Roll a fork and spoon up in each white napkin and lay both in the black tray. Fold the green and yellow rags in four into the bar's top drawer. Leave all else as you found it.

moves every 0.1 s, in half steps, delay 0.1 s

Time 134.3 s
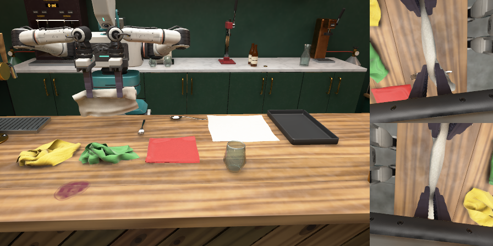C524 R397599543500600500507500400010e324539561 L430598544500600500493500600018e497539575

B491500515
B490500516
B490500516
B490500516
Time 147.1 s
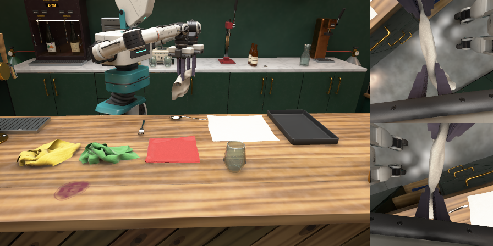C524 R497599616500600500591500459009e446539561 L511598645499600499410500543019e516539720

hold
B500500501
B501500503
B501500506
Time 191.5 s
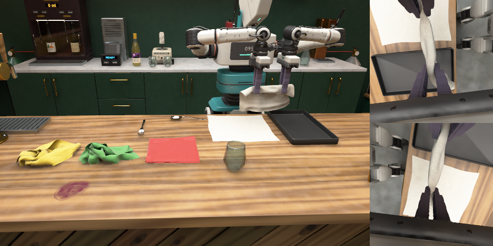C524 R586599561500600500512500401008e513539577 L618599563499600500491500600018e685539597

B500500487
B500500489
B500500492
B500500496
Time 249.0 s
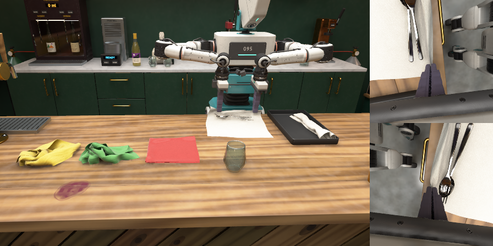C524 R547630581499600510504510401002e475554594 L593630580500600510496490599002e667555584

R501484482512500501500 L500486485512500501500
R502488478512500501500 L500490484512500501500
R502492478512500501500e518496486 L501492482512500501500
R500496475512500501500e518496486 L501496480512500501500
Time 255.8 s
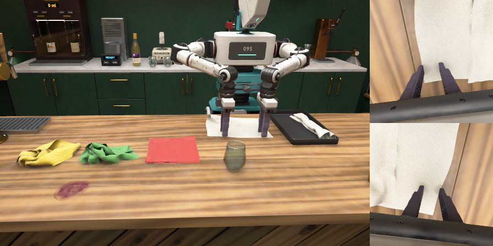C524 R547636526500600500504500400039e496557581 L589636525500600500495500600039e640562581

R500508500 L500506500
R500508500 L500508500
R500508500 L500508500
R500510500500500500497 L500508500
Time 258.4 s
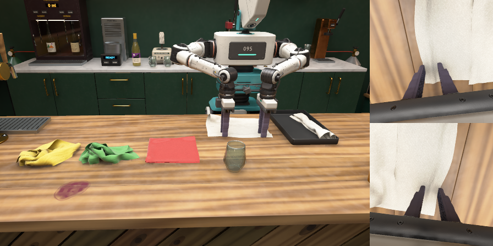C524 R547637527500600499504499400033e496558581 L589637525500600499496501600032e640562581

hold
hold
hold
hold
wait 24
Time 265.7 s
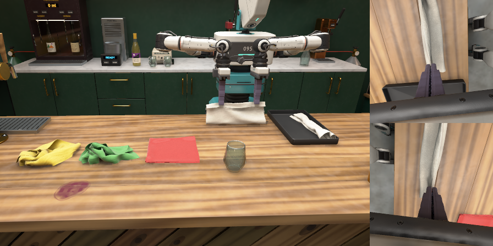C524 R546613559500599489504489401002e476546595 L588612560501599489496511599002e661543584

R498504541496500499500 L498508545
R498510539498500499500 L499514543498500499500
R499516537498500499500 L500518541498500501500
R499524537498500499500 L498524539498500501500
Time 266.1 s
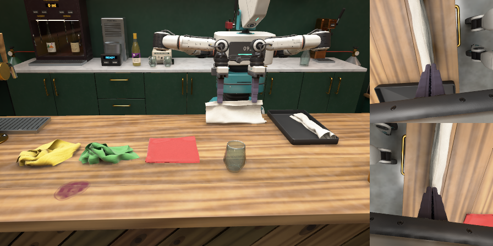C524 R545614568500599486504486401002e473545598 L588614570501599486496514599002e662542584

R499528535498500499500 L499530537498500499500
R499532529498500501500 L498534532498500499500
R500534525 L499534527498500499500
R501532521498498499500 L500534523
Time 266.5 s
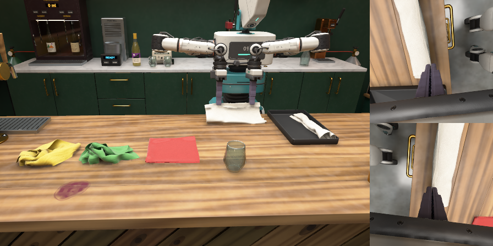C524 R545620575500599484504484401002e471548599 L587620579501599484495516599002e661544584

R500532516 L499532518
R498532514 L500532515
R499534510 L501534513
R500536508e505508495 L499536510
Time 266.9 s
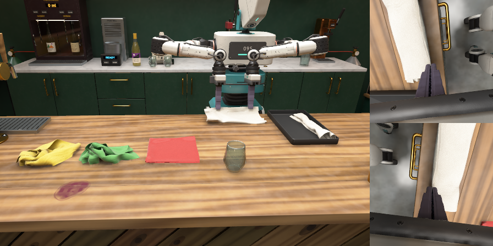C524 R545627579500599483505483402002e471551599 L588628583501599484495516599002e660547583

R500534506e503508495 L500534506e492510498
R499520502 L501520504e496502499
hold
L500500500498500499500
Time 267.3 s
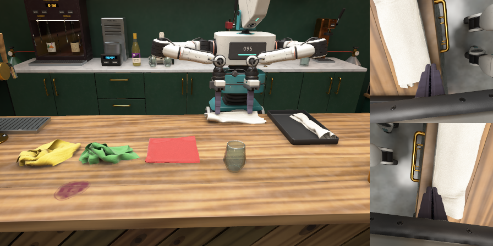C524 R545634580500599483505483402002e471554598 L588634584501599484495516599002e659550582

hold
hold
R500500500500502500510 L500500500500500500510
hold
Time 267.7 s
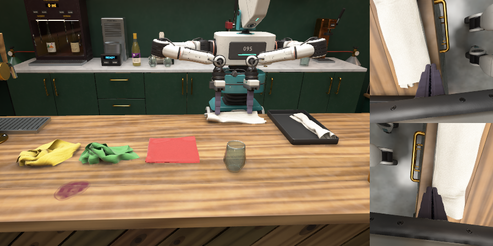C524 R545634580500599483505483402002e471554598 L588634584501599483496517598002e658550582

hold
hold
hold
hold
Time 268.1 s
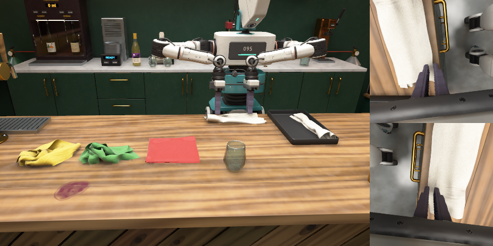C524 R545634580500599483504483401012e471554598 L588634585501599483496517598012e658550582

R500500500500498500512 L500500500500500500512
hold
hold
hold
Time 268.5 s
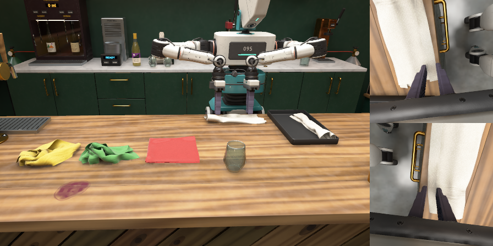C524 R545634580500599483505483402024e471554598 L588634585501599483496517598024e658550582

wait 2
R500488500500502500503 L500488500500500500503
R500476500500502500504 L500476500502500501504
R501472502 L500472500
R501474502502500501506 L501474498502500501506
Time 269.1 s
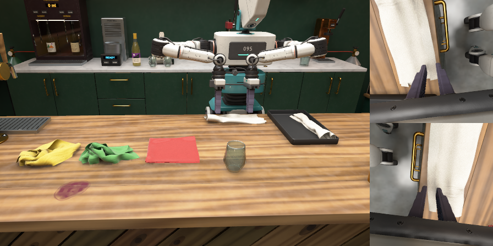C524 R545631580500599483504483401024e471552599 L587632585501599484496516599024e659549582

R502478501 L501478498
R502480499502500499510 L501482498502500501510
R504482491504500499500 L498484491504500501500
R507484483506500500510 L495486480506500500510
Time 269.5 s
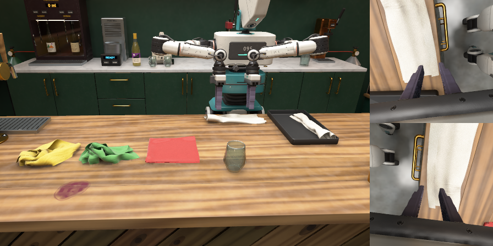C524 R545626581501599485504485401040e471550599 L588627584500599485495515599040e660546583

R511486472508500500500 L495488465508500500500
R514486462510500501510 L495488455510500501510
R515490460510500501500 L496492453510500501500
R512494462508500500505 L493496457508500500506
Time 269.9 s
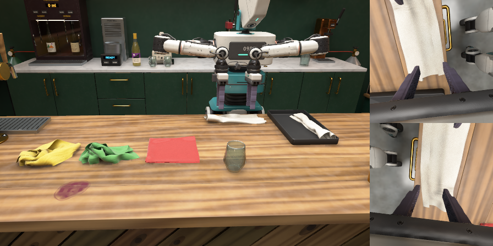C524 R547623575501600491504491400060e474549596 L587624577500600491495509600060e661547583

R509498467506500502500 L493498463506500500500
R510502471504500501506 L496500468504500501505
R509504473504500499500 L497504470502500501500
R509506475504500499505e515496490 L499508473504500501505
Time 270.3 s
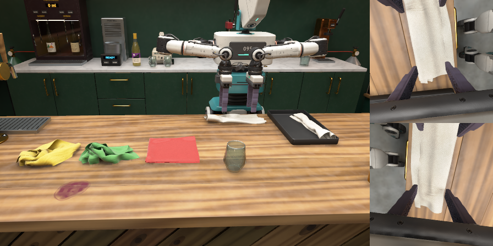C524 R550622567500600497504497400071e479549592 L585623569500600497496503600071e659549582

R506510477 L498510477504500501500
R506512479502500501500 L499512479502500501500
R503508488 L499508487
L499502496500500500500
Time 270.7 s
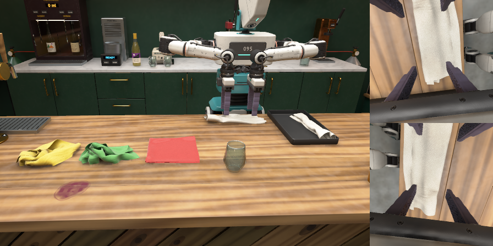C524 R552624562500600500504500400076e482549590 L585625563500600500496500600076e658552582

hold
hold
R501516498500500500490 L501516498500500500490e498502499
R501532496 L501532496e494508498
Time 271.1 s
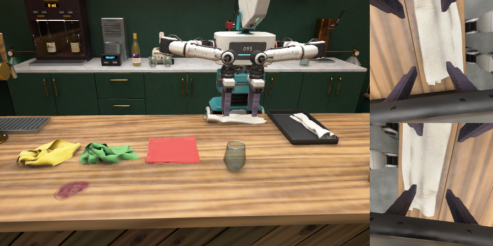C524 R552624562500600500504500400076e482549589 L585625563500600500496500600076e658552582

R501534498 L501534498
R501528498 L500528500
R500526500 L500524500
R500526500 L501524498
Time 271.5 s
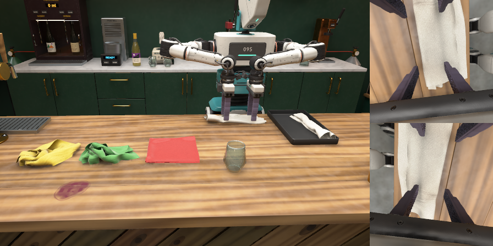C524 R552631561500600500504500400066e483553589 L585632562500600500496500600066e657555581

R500524500 L500520500
R500518500 L500514500
R500508500
L500502500
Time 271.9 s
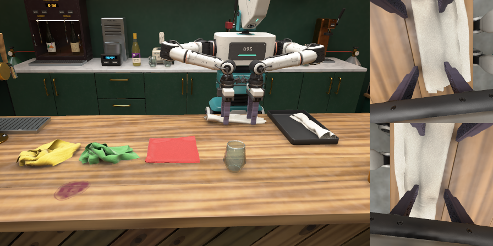C524 R552636561500600500504500400066e483555588 L585637562500600500496500600066e657557581

hold
hold
R500500500500500500497 L500500500500500500497
hold
hold
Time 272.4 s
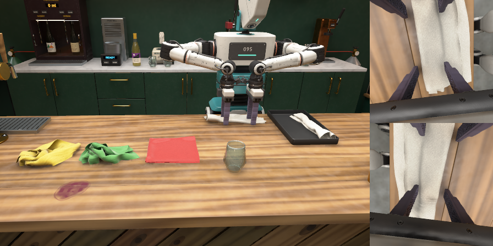C524 R552636561500600500504500400066e483555588 L585637562500600500496500600066e657557581

hold
R500500500500500500497 L500500500500500500497
hold
R500502500500500500497 L500500500500500500497
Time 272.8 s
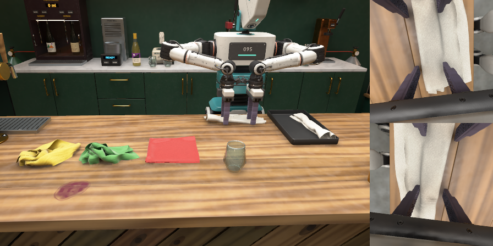C524 R552636561500600500504500400060e483555588 L585637562500600500496500600060e657557581

hold
R500500500500500500497 L500500500500500500497
hold
R500500500500500500497 L501500498500500500497
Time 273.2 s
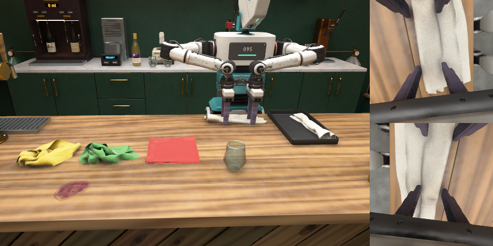C524 R552636561500600500504500400054e483555588 L585637562500600500496500600054e657557581

hold
R500500500500500500497 L500500500500500500497
hold
R500500500500500500497 L500500500500500500497
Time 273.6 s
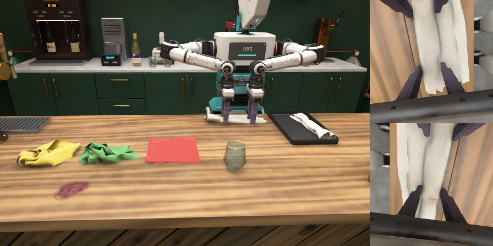C524 R552636561500600500504500400048e483555588 L585637562500600500496500600048e657557581

hold
R501500498500500500497 L500500500500500500497
hold
R500502500500500500497 L500500500500500500497
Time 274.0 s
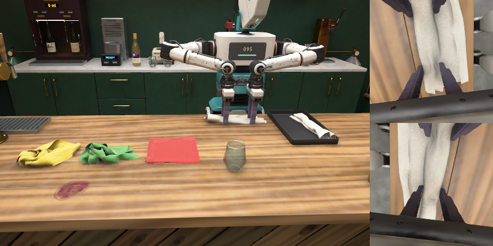C524 R552636561500600500504500400042e483555588 L585637562500600500496500600042e657557581

hold
R500502500500500500497 L500500500500500500497
hold
R500502500500500500497 L500502500500500500497
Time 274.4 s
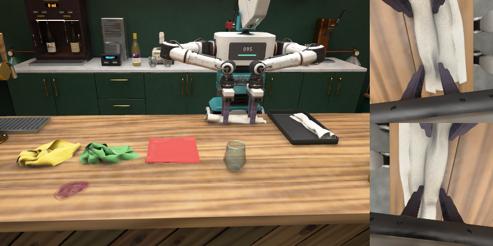C524 R552636561500600500504500400040e483555588 L585637562500600500496500600036e657557581

hold
R499502502500500500497 L501500498500500500497
hold
L500500500500500500497
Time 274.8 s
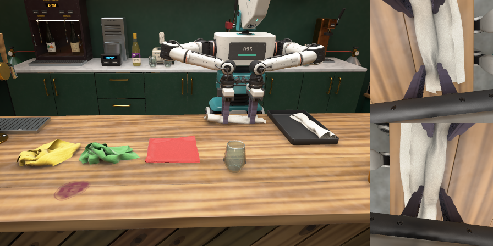C524 R552636561500600500504500400040e483555588 L585637562500600500496500600030e657557581

hold
L500500500500500500497
hold
R500504500502498501497 L501500498500500500497
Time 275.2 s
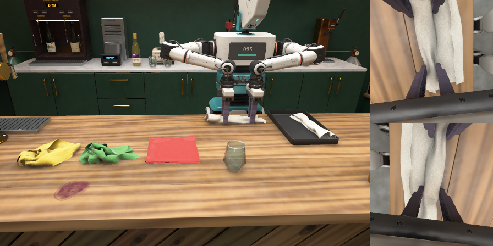C524 R552636561500600500504500400040e483555588 L585637562500600500496500600025e657557581

hold
L498502499500500500497
R499504502501500498500 L498502499
R499504502501500498497 L500500500500500500497
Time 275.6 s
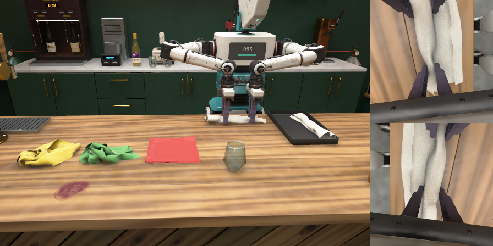C524 R552636561500600500504500400039e483555588 L585637562500600500496500600019e657557581

L500500500
L501502498500500500497
hold
L500500500501500498497
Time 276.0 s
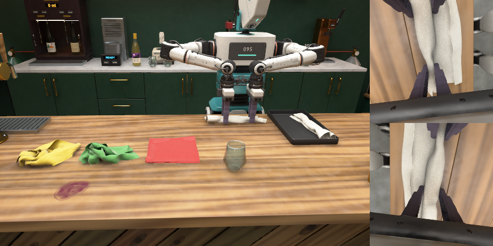C524 R552636561500600500504500400039e483555588 L585637562500600500496500600016e657557581

hold
hold
hold
hold
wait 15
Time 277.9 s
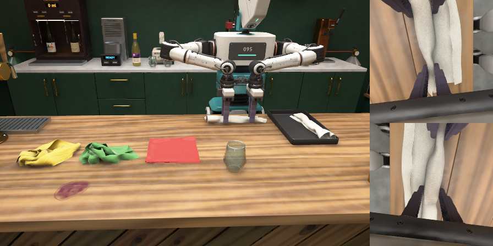C524 R552636561500600500504500400039e483555588 L585637562500600500496500600016e657557581

hold
hold
hold
hold
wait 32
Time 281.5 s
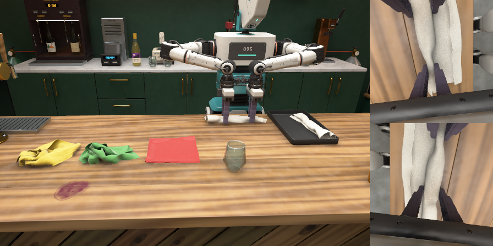C524 R552636561500600500504500400039e483555588 L585637562500600500496500600016e657557581

hold
hold
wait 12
R499504502500500500497
hold
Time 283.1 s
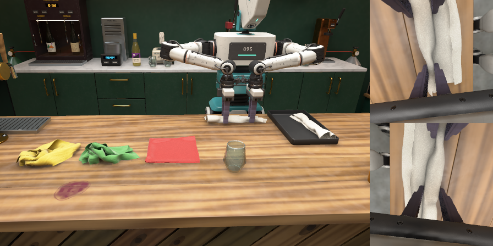C524 R552636561500600500504500400039e483555588 L585637562500600500496500600016e657557581

R500496500 L501492498
R500484500 L501480498
R500474500502500501497 L501472498500500500497
R500470500e502480501 L500470500
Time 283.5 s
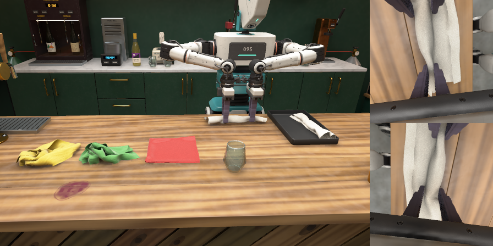C524 R552634561500600500504500400036e483555588 L585635562500600500496500600013e657556581

R502468499500500500497 L502470501500500500497
R502468499 L502468499
R501478498500500500497 L501478498500500500497
hold
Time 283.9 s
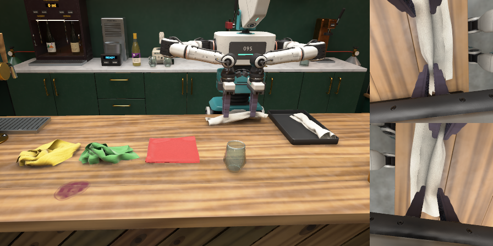C524 R552627561500600500504500400030e483551589 L585628562500600500496500600012e657553582

R500500500500500500497
hold
R500500500500500500497 L500500500
hold
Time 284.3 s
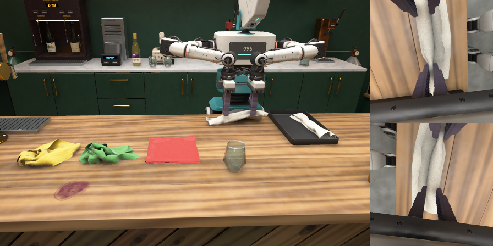C524 R552626561500600500504500400024e483551589 L585627562500600500496500600011e657552582

R500500500500500500497
R500500500
R500500500500500500497
hold
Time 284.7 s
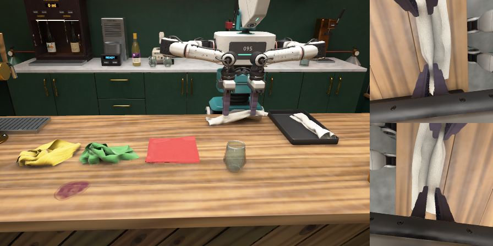C524 R552626561500600500504500400018e483551589 L585627562500600500496500600011e657552582

R500500500500500500497
hold
R500500500500500500497
hold
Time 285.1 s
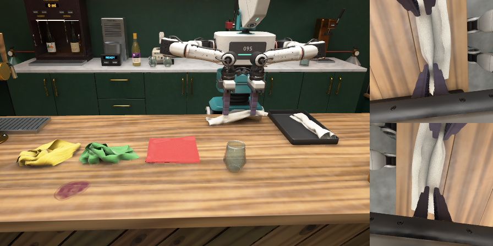C524 R552626561500600500504500400012e483551589 L585627562500600500496500600011e657552582

R500500500500500500497
hold
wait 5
R500498500500500500540 L500502500
R502496501500500500540 L500506500
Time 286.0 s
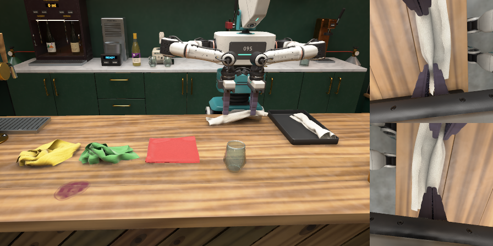C524 R552626561500600500504500400000e483550589 L585627562500600500496500600011e657552582

R504496499500500500540 L500510500
R504496499500498500540 L500510500
R502500501500498500540 L500512500
R504504501500500500540 L500514500
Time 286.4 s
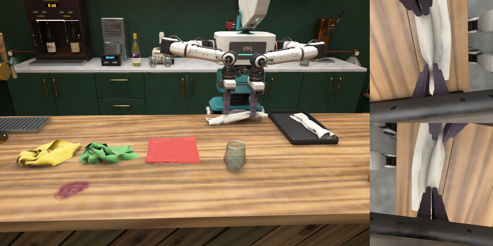C524 R553625561500600500504500400015e483550588 L585628562500600500496500600011e657553582

R504506501500500500532 L500516500
R502506501 L500516500
R500506500 L500516500
R500506500 L500518500
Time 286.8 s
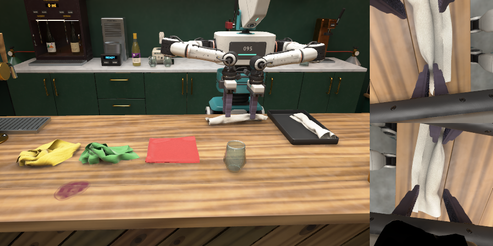C524 R553626561500600500505500400069e484551588 L586632562500600500496500600011e657555581

R500506500 L500520500
L500518500
R500502500 L500510500
L500506500
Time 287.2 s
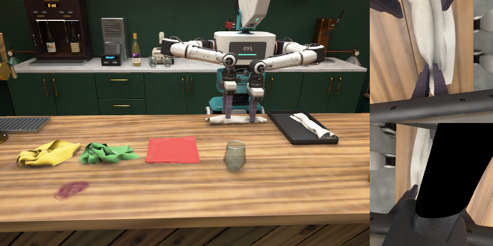C524 R553627561500600500505500400068e484551588 L585636562500600500496500600011e657557581

hold
hold
R501510496500502500497 L500502500
R502522492 L500500500
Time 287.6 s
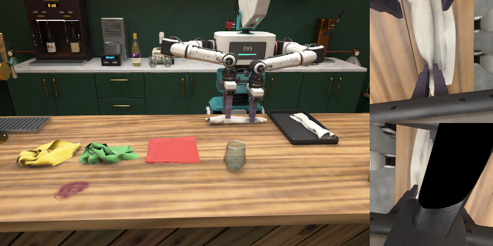C524 R553628561500600500505500400068e484551588 L585636562500600500496500600011e657557581

R502526494
R501522498
R500520500500500500497
R500520500
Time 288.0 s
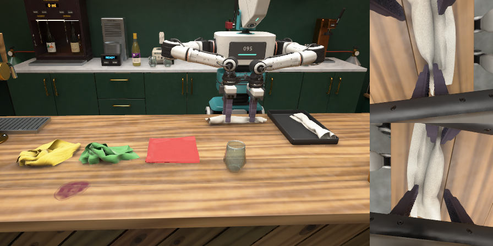C524 R554633560500600500504500400065e485554587 L585636562500600500496500600011e657557581

R500518500
R500516500
R500510500
hold
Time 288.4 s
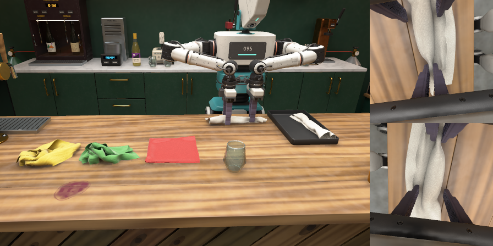C524 R554637560500600500504500400062e485556587 L585636562500600500496500600011e657557581

R500500500500500500497
hold
hold
hold
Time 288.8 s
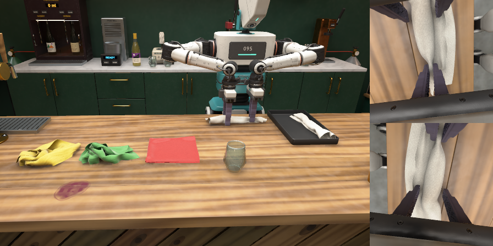C524 R554637560500600500504500400059e485556587 L585636562500600500496500600011e657557581

hold
R500500500500500500494
hold
R500500500500500500494
hold
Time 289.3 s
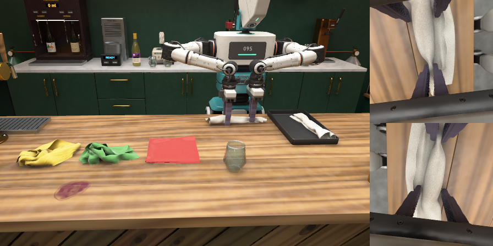C524 R554637560500600500504500400053e485556587 L585636562500600500496500600011e657557581

R500500500500500500494
hold
R500500500500500500494
hold
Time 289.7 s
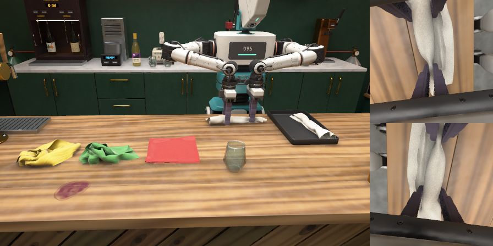C524 R554637560500600500504500400041e485556587 L585636562500600500496500600011e657557581

R500500500500500500494
hold
R500500500500500500494
hold
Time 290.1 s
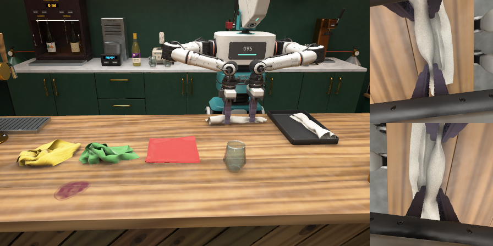C524 R554637560500600500504500400029e485556587 L585636562500600500496500600010e657557581

R500502500500500500494
hold
R499502502500498500494
L501500498
